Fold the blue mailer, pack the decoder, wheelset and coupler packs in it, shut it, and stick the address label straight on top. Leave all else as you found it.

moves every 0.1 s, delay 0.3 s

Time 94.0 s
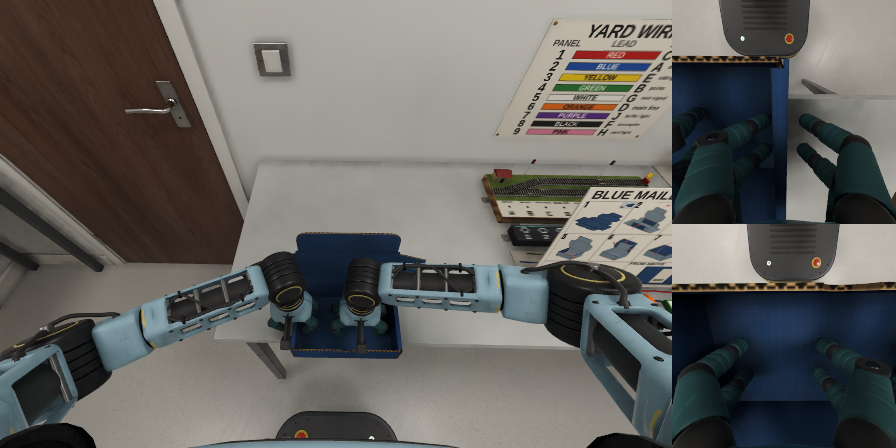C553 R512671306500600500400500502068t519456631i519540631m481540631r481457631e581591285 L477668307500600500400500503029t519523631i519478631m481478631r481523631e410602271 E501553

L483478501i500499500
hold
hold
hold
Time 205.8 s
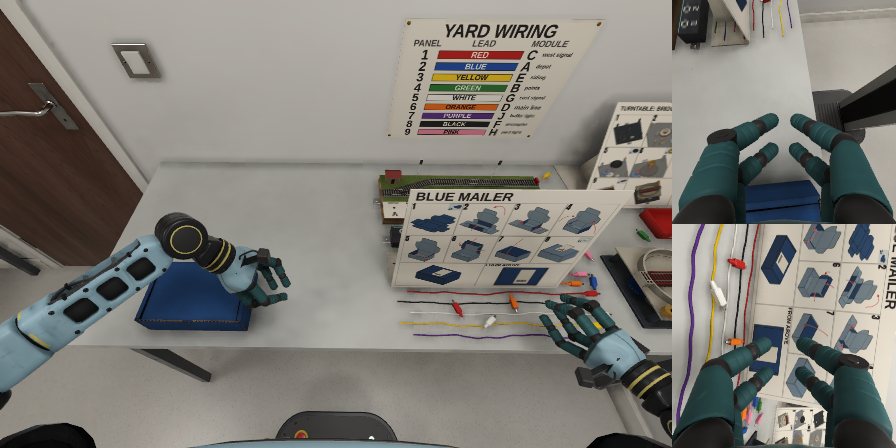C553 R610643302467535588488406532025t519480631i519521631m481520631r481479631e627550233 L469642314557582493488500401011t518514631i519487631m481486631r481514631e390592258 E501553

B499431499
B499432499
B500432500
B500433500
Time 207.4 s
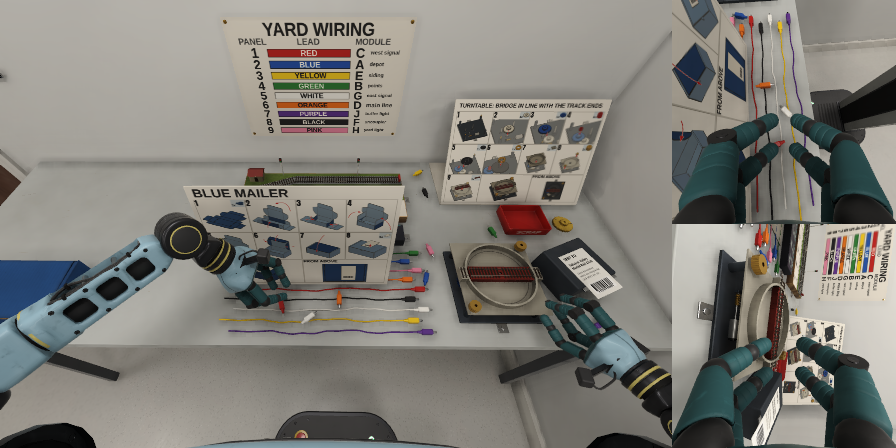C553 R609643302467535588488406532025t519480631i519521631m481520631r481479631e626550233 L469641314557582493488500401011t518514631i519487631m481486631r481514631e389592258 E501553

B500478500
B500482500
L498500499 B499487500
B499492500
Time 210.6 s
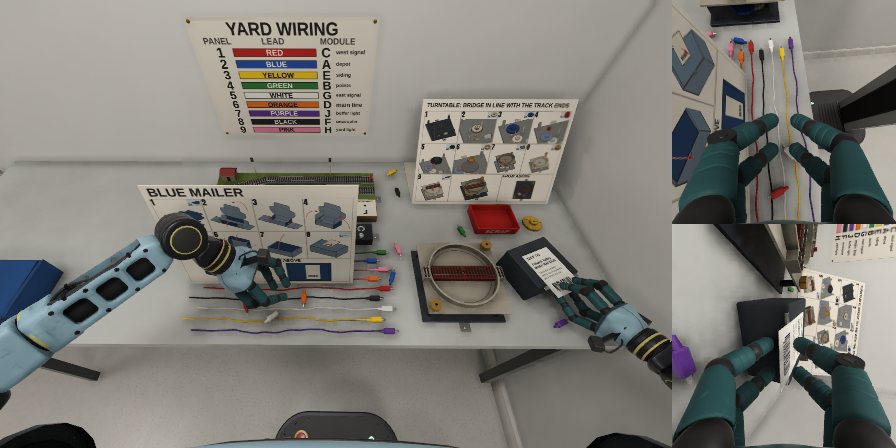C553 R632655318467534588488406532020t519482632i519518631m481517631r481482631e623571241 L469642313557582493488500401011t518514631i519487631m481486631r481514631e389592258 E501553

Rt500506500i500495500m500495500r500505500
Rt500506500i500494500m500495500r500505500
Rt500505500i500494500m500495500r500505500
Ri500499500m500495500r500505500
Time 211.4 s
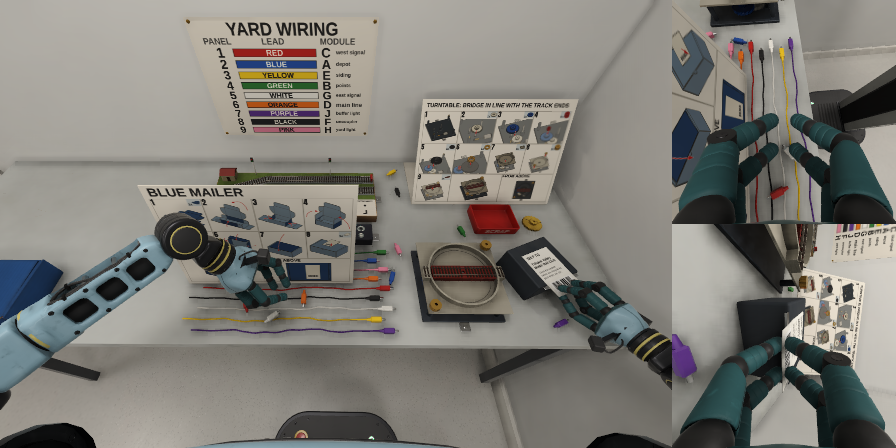C553 R632655318467534588488406532000t519493632i519508632m481508632r481493631e623571241 L469641314557582493488500401011t518514631i519487631m481486631r481514631e389592258 E501553

hold
R500496499i500477487r500520488
R500489499
R500481498
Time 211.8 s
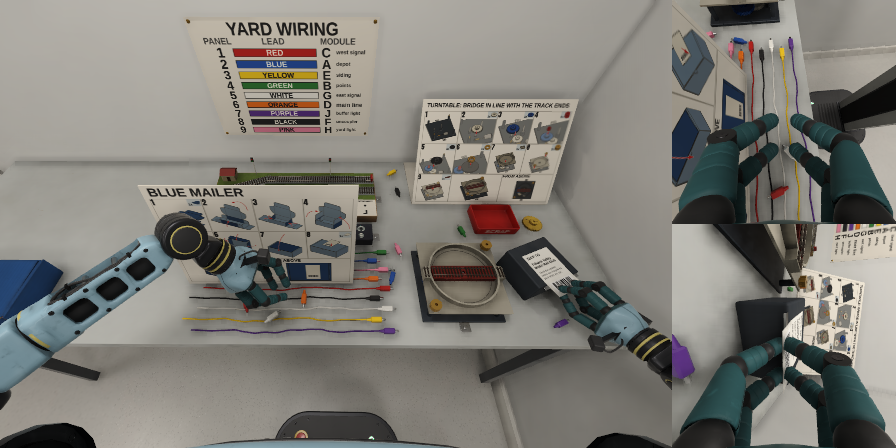C553 R632655318467534588488406532000t519495631i519507631m481506631r481495630e623571241 L469642314557582493488500401011t518514631i519487631m481486631r481514631e390592258 E501553

R499474497r500519489
R502468493
R506462488
R504460483
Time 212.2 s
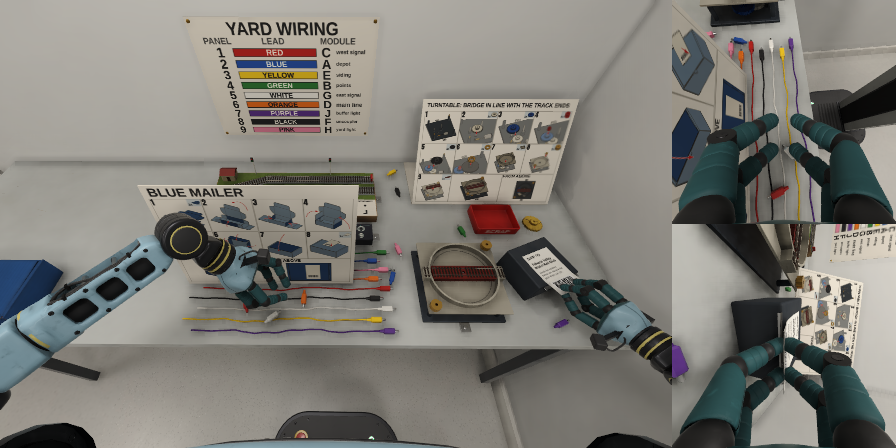C553 R632653318467534588488406532000t519496630i519506631m481506630r481495630e624568240 L469642313557582493488500401011t518514631i519487631m481486631r481514631e389592258 E501553

R495461480
R476469480501502500500
R455480484501504500500
R439490487501505500500
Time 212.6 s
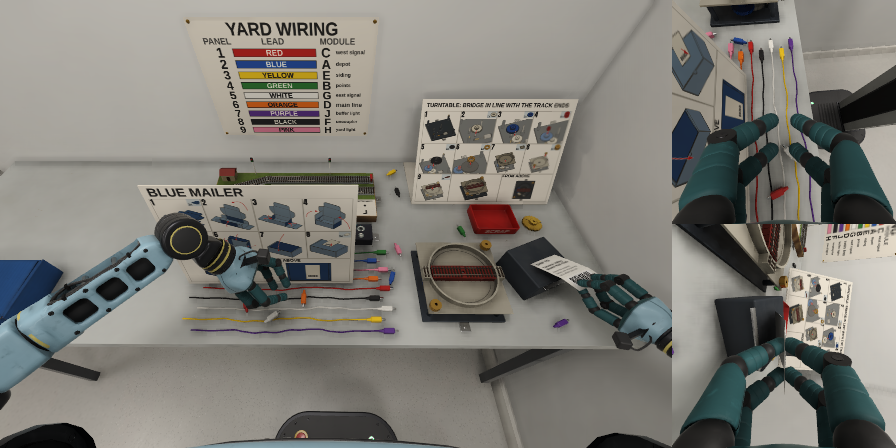C553 R634641315468535588488406533000t519496630i519506631m481506630r481495630e626556236 L469642314557582493488500401011t518514631i519487631m481486631r481514631e389592258 E501553

R431495489500505501500
R429496490500505501500
R429497490500505500500
R429498490500505500500
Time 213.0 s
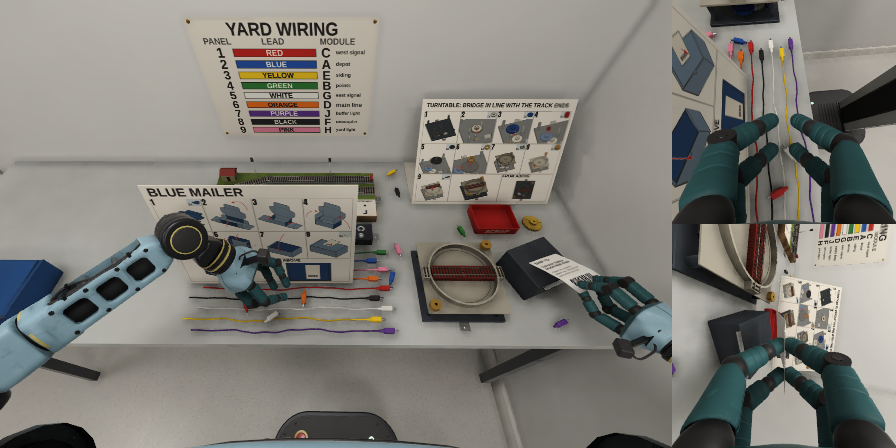C553 R622633310472534590489406532000t519496630i519506631m481506630r481495630e626544232 L469642314557582493488500401011t518514631i519487631m481486631r481514631e389593258 E501553

R430499490500505500500
R430499491500505500500
R430499492500505500500
R430500493500505500500
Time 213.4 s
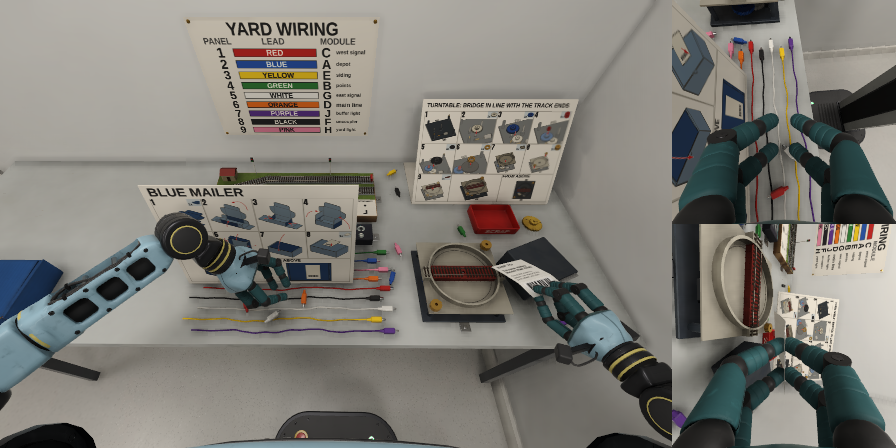C553 R598632307478534591492406533000t519496630i519506631m481506630r481495630e626543231 L469642314557582493488500401011t518514631i519487631m481486631r481514631e390593258 E501553

R430501493500505500500
R430502494500505500500e489560523
R430503494500505500500
R430503496500505500500
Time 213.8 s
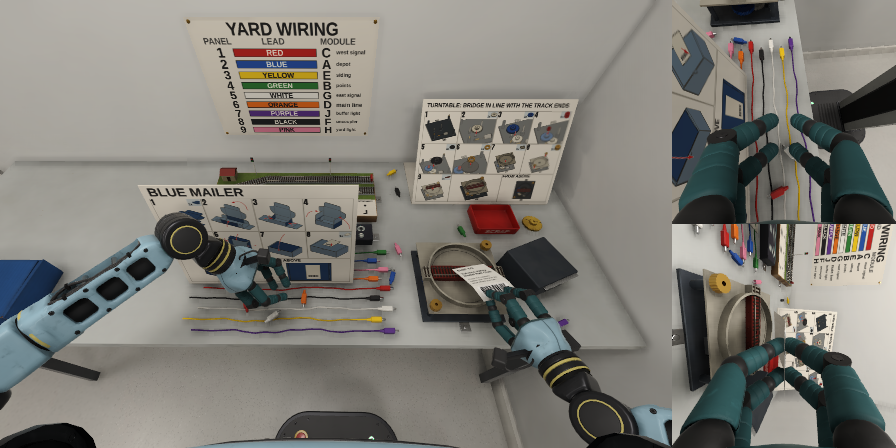C553 R574632305485534593494406533000t519496630i519506631m481506630r481495630e626554234 L469642314557582493488500401011t518514631i519487631m481486631r481514631e390593258 E501553

R430505496499505500500
R430506498499505500500
R430507498500504500500e445565521
R430507499500504500500e438559519
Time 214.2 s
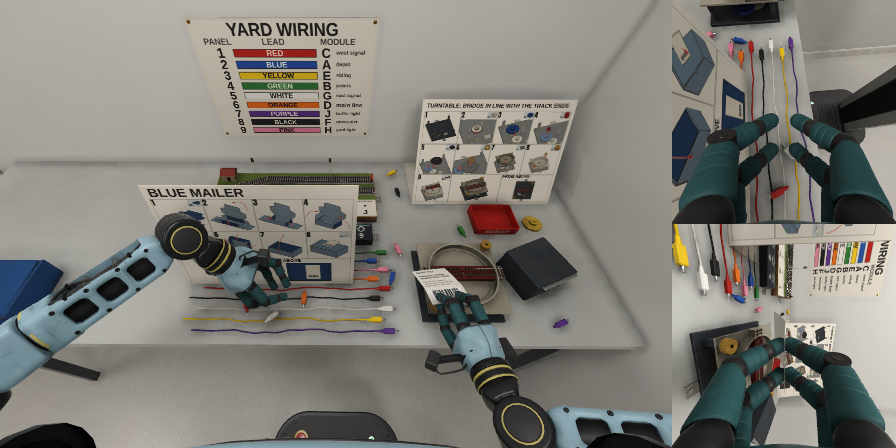C553 R551633304491534594496406534000t519496630i519506631m481506630r481495630e621576242 L469642314557582493488500401011t518514631i519487631m481486631r481514631e390593258 E501553

R430507499500504500500e433551515
R430507499499505501500e429544511
R431507498499505501500
R443505498
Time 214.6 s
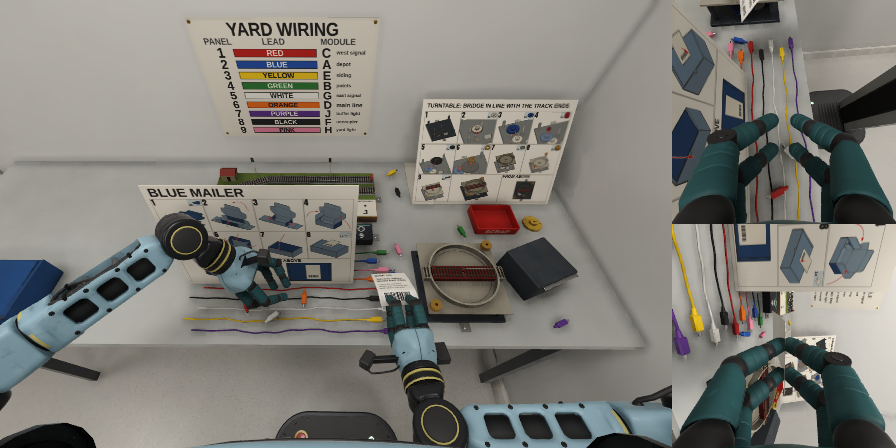C553 R527636304497534594498406534000t519496630i519506631m481506630r481495630e603599250 L469642314557582493488500401011t518514631i519487631m481486631r481514631e390593258 E501553

R465502498
R486500499500500500500t500513493i500476486
hold
hold
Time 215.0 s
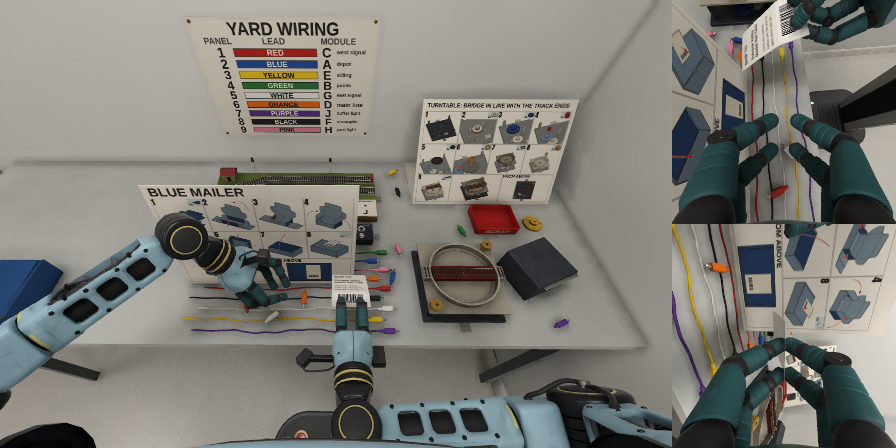C553 R504638304502534594500406534000t519496630i519506631m481506630r481495630e579613252 L469642313557582493488500401011t518514631i519487631m481486631r481514631e390592258 E501553

hold
hold
hold
R502500499
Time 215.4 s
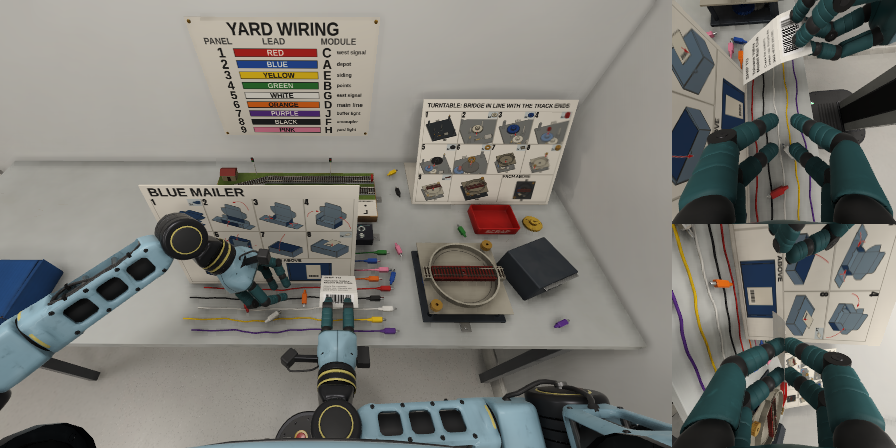C553 R501639304503534594500406534000t519496630i519506631m481506630r481495630e575614253 L469642314557582493488500401011t518514631i519487631m481486631r481514631e390593258 E501553

hold
hold
hold
hold
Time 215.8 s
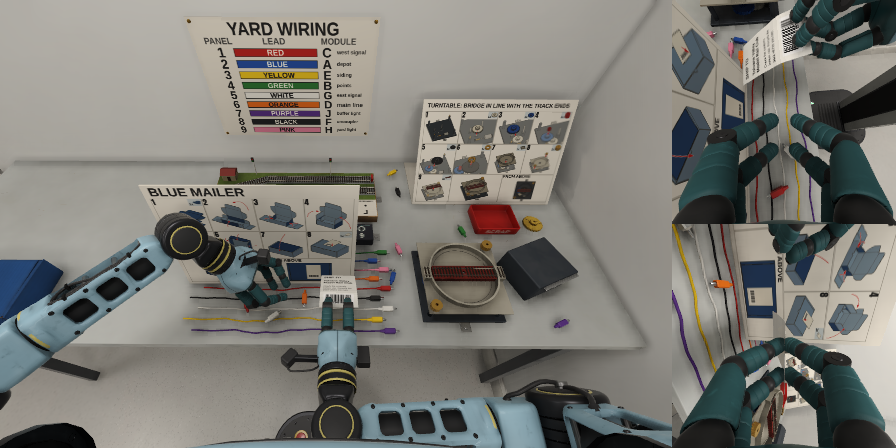C553 R501639304502534594500406534000t519496630i519506631m481506630r481495630e576614253 L469642314557582493488500401011t518514631i519487631m481486631r481514631e390593258 E501553

B500501500
B500504500
R501500499 B500509500
B500514500
B500519500
